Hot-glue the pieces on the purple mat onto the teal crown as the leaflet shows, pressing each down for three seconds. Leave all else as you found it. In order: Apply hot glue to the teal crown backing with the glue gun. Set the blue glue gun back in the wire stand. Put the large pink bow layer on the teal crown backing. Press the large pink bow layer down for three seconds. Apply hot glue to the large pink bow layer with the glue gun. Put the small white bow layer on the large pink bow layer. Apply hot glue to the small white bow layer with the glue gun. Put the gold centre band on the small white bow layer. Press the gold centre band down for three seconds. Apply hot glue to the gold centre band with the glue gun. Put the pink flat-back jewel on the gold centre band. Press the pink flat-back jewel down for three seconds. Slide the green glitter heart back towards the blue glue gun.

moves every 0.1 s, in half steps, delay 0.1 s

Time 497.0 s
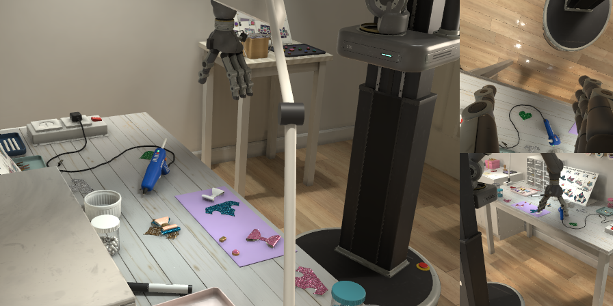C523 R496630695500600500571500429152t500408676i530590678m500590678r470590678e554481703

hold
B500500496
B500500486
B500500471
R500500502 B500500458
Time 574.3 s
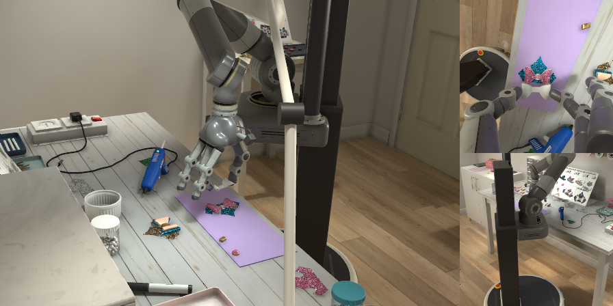C523 R500659583498600499423498437051t500461675i530601673m500536678r470601673e471549670

R504520491498508500500
hold
R500504500
hold
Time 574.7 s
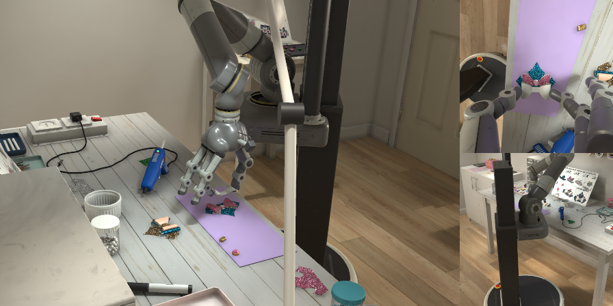C523 R501662581498600499419498441051t500461675i530601673m500536678r470601673e472550666

hold
hold
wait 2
R500516502502498500500
R500532502502496498500
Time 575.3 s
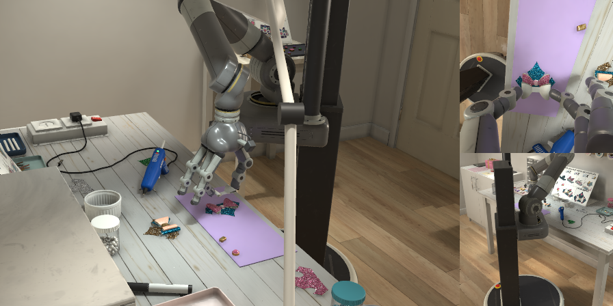C523 R500662581498600498419498441051t500461675i530601673m500536678r470601673e472550666

R500534500
R500528502500498500500
R500522502
R500518500
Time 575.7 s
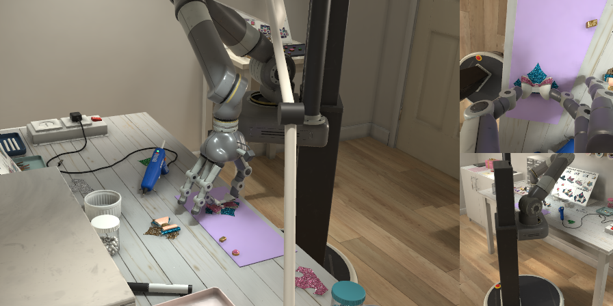C523 R500669581499600499421499439051t500461675i530601673m500536678r470601673e470554663

R500510500
hold
R500502500
hold
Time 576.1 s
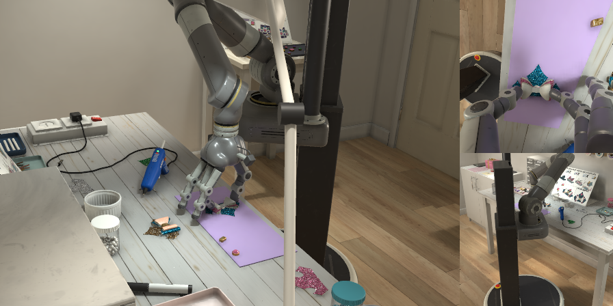C523 R500671581499600499421499439051t500461675i530601673m500536678r470601673e470554662

hold
hold
hold
hold
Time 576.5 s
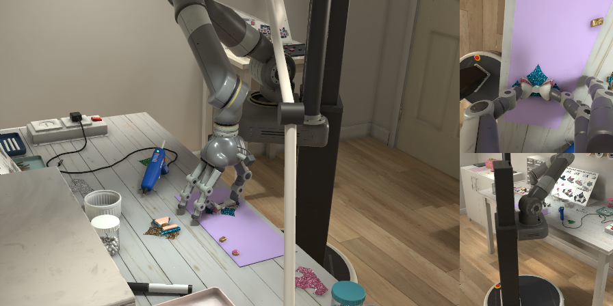C523 R500671581499600499421499439051t500461675i530601673m500536678r470601673e470554662

hold
hold
hold
hold
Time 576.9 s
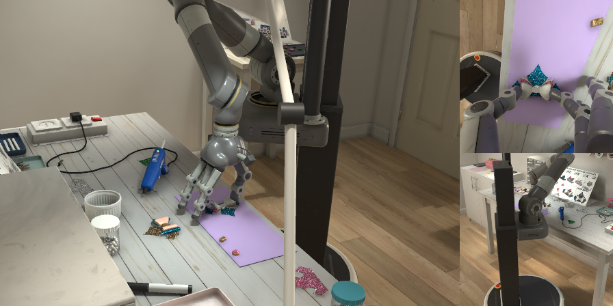C523 R500671581499600499421499439051t500461675i530601673m500536678r470601673e470554662

hold
hold
hold
hold
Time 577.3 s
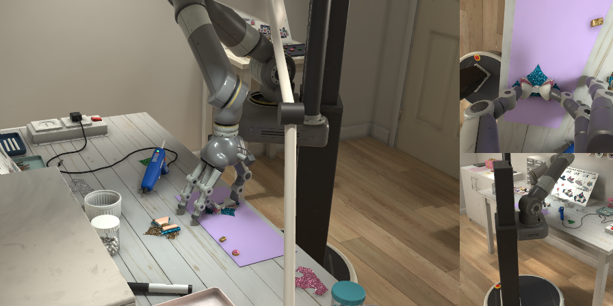C523 R500671581499600499421499439051t500461675i530601673m500536678r470601673e470554662

hold
hold
hold
hold
